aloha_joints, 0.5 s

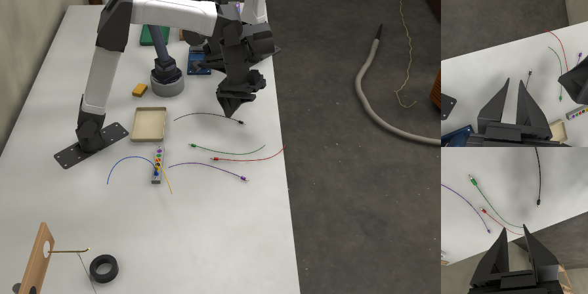R joints 55 22 83 65 103 32, 286 0 893, 27 0 -96, -36 93 -10, 34. L joints 75 -12 127 61 114 -84, 223 111 902, 42 4 -91, 34 -93 12, 20. Camera 974 -610 1701, -54 45 -72, 66 76 -2
[1.317, -0.207, 2.217, 1.057, 1.995, -1.463, 0.27, 0.967, 0.393, 1.448, 1.140, 1.799, 0.563, 0.45]

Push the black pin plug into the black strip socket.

[1.338, 0.165, 2.188, 0.778, 2.176, -1.584, 0.27, 0.764, 0.234, 1.507, 1.204, 1.785, 0.240, 0.45]
